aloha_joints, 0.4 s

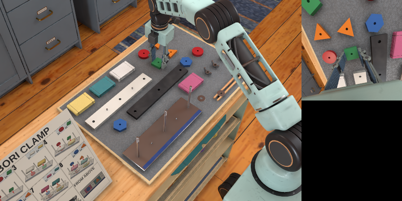R joints 15 61 -9 61 9 59 61, 641 -213 34, 0 0 -100, -100 -9 0, 42. Torso joints 310. Base. Camera 0 572 1064, 40 -47 -79, -75 -66 0
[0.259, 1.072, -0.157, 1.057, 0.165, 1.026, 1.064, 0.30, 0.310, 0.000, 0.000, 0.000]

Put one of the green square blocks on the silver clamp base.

[0.257, 1.058, -0.160, 1.059, 0.165, 1.037, 1.067, 0.23, 0.310, 0.000, 0.000, 0.000]
